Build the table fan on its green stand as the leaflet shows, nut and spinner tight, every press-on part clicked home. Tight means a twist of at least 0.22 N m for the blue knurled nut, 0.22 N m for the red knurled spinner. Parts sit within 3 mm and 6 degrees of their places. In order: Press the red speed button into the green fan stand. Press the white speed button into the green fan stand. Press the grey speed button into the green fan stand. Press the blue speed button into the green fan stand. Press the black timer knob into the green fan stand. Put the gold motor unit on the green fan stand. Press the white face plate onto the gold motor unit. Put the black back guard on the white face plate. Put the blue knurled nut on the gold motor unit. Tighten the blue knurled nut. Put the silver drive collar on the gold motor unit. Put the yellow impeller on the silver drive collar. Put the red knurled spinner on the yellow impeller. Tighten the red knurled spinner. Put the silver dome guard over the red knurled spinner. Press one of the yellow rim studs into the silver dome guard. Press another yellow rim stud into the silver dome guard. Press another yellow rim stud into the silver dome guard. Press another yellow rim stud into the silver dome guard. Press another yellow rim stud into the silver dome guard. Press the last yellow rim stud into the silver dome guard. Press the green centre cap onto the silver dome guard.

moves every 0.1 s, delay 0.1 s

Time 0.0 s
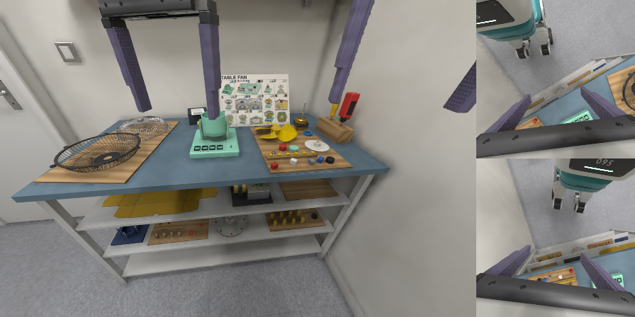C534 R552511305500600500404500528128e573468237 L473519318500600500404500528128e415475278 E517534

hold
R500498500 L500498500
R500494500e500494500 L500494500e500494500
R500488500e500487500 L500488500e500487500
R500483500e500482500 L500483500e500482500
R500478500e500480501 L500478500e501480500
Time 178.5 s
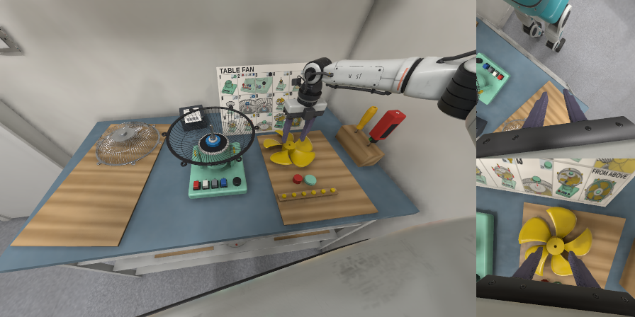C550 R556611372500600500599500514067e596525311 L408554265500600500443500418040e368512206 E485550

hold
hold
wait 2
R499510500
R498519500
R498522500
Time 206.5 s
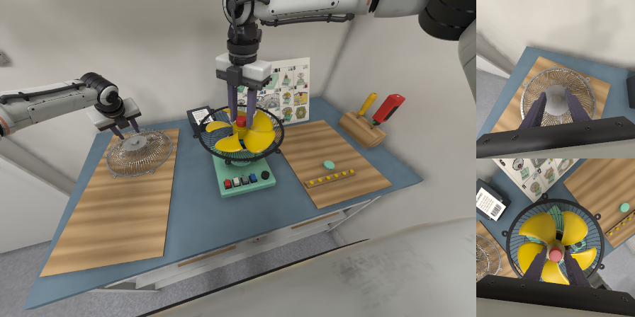C550 R502573352500600500594500466044e566499313 L390603373466586537574500568048e402527276 E485550

R500500500500442500500
R500500500500442500500
R500501500500442500500
R500500500500442500500
R500500499500441500500
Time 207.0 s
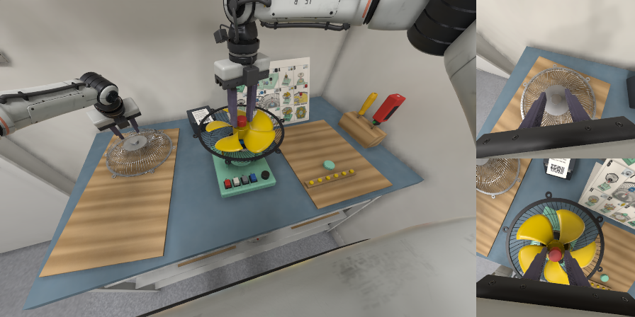C550 R502573352500600500579500561044e567502314 L390603373466586537574500568048e402527276 E485550

R500500500500441500500e502506502
R500501500500442500500
R500500500500442500500 L500500500
R500500500500442500500
R500500500500442500500e501504501
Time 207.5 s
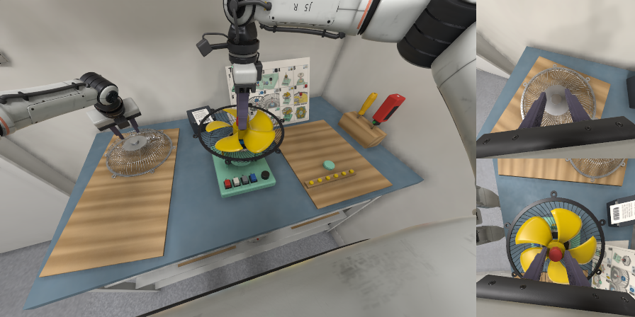C550 R502573352500600500469500595044e569507316 L389603373466586537573500568048e402527276 E485550

R500500500500441500500
R500500500500441500500
R500501500500442500500
R500500500500446499476
R500500500500467499500
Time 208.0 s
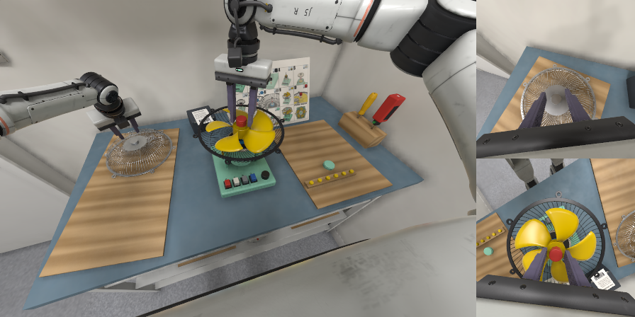C550 R503573352500600500401500514044e569511317 L390603373466586537574500568048e402527276 E485550

R499500500500489500500
R500500500
R500500500500500500500
hold
R500500500500504500500
R500500500500525500500e499495499
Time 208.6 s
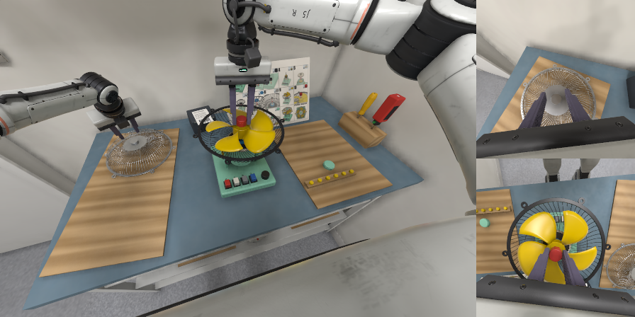C550 R502573352500600500400500495033e569511317 L390603373466586537574500568048e402527276 E485550

R500500500500547500500
R500500500500556500500
R500500500500558500500
R500500500500559500500e500492497
R500500500500559500500
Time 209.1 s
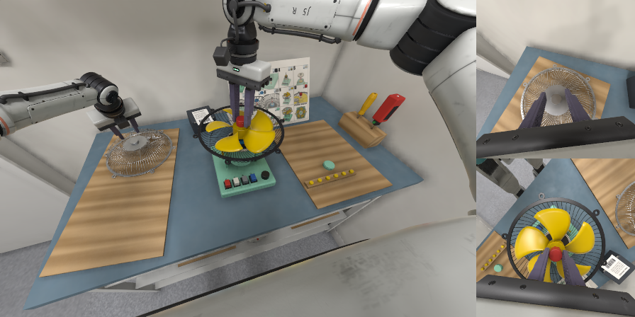C550 R502573352500600500427500569033e568509317 L389603373466586537573500568048e402527276 E485550

R500500500500558500500
R500500500500558500500
R500500500500559500500e499491497
R500500500500559500500
R500500501500558500500
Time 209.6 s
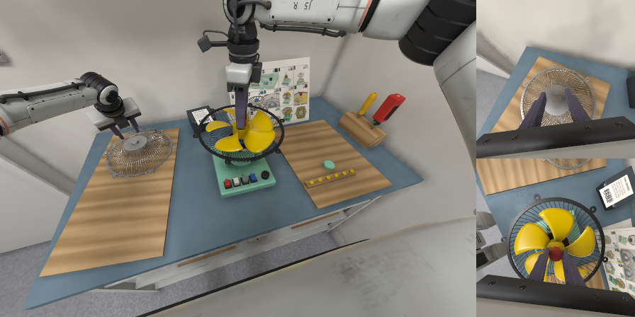C550 R502573352500600500541500591033e568504315 L390602373466586537574500568048e402527276 E485550

R500500501500558500500
R500500501500559500500e498490496
R500500500500559500500
R500501500500558500500
R500500501500558500500
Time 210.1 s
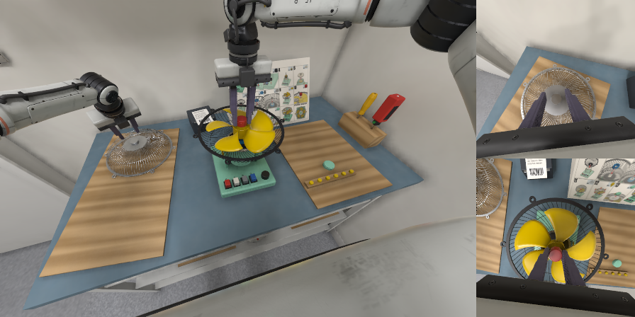C550 R502573352500600500600500503033e567499313 L390603373466586537573500568048e402527276 E485550

R500500501500559500500
R500500501500559500500e495488494
R500500500500558500500
R500501500500558500500
R501500500500559500500
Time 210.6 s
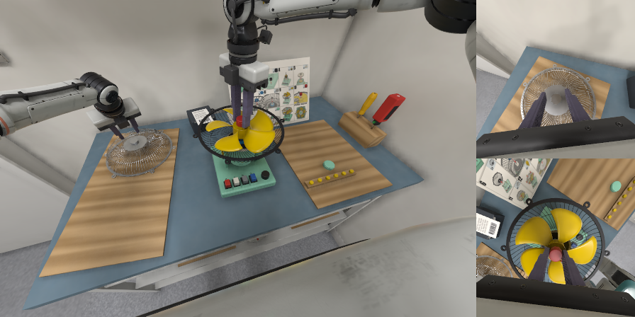C550 R502573352500600500546500411033e564493310 L390603373466586537574500568048e402527276 E485550

R501500500500555500500
R501500500500533500500
R501500500500511500500
hold
hold
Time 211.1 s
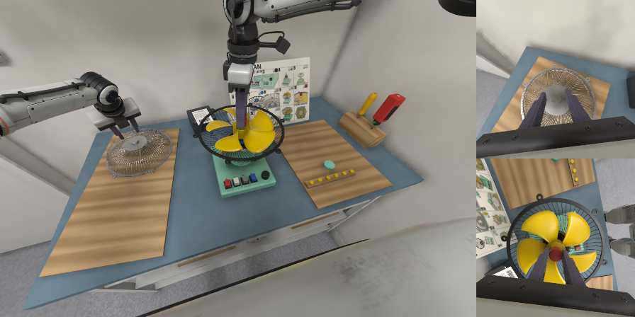C550 R502573352500600500484500401033e563491309 L390603373466586537574500568048e402527276 E485550

R500500500500500500511
hold
hold
hold
R500500500500496500500
R500500500500475500500
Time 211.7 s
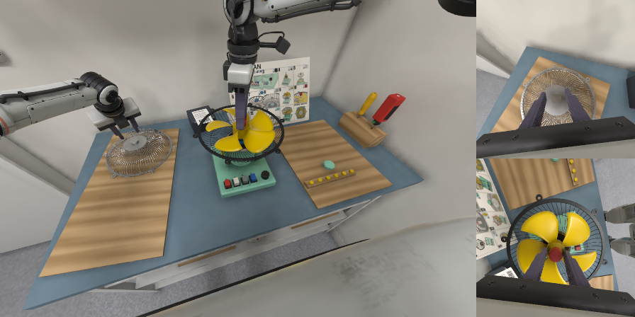C550 R502573352500600500485500401044e563491309 L389602373466586537573500568048e402527276 E485550

R500500500500453500500
R500501501500443500500
R500500501500442500500e503508504
R500500500500442500500
R500500499501441500500
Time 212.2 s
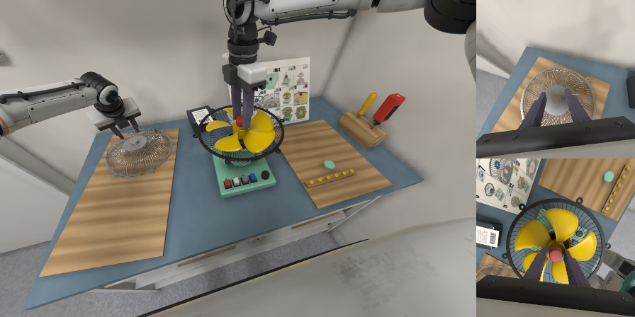C550 R502573352500600500570500428044e565496312 L390602373466586537574500568048e402527276 E485550

R500501500501441500500
R500500500500442500500
R500500500500442500500
R500500500500442500500e502507503
R500500500500442500500
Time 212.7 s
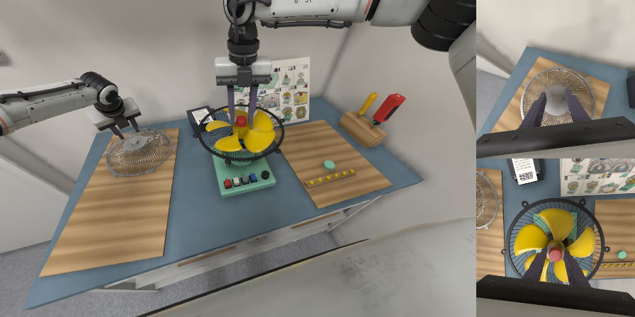C550 R502573352500600500595500532044e567501314 L390602373466586537574500568048e402527276 E485550

R500500500500442500500
R500501500500441500500
R500500500500441500500
R500500500500442500500e500505502
R500500500500442500500
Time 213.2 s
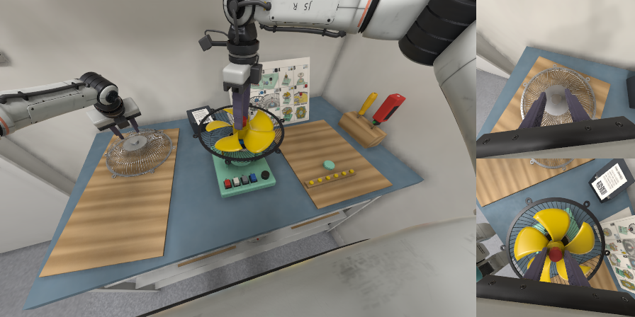C550 R502573352500600500523500597044e568506316 L389603373466586537573500568048e402527276 E485550

R500500500500442500500
R500500500500442500500
R500500500500441500500e501504501
R500500500500441500500
R500500500500442500500
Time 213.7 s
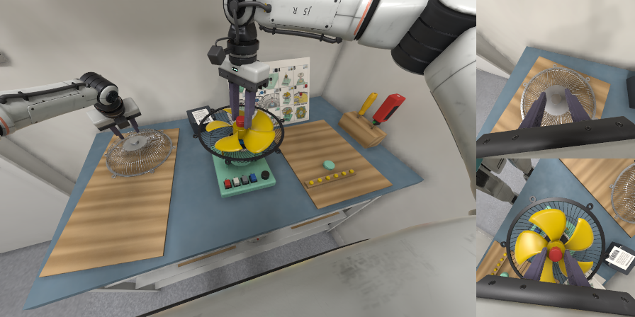C550 R502573352500600500416500554044e569509317 L390603373466586537574500568048e402527276 E485550

R500501500500446500476
R500500500500467500500
R500500500500489500500
hold
hold
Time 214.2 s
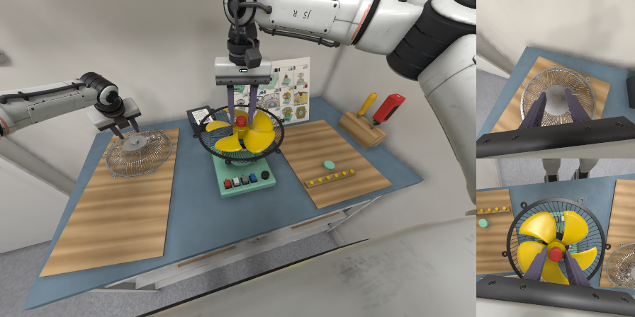C550 R502573352500600500400500494032e569511317 L390603373466586537574500568048e402527276 E485550

hold
R500500500500504500500
R500500500500525500500
R500500500500547500500e499493498
R500500500500556500500
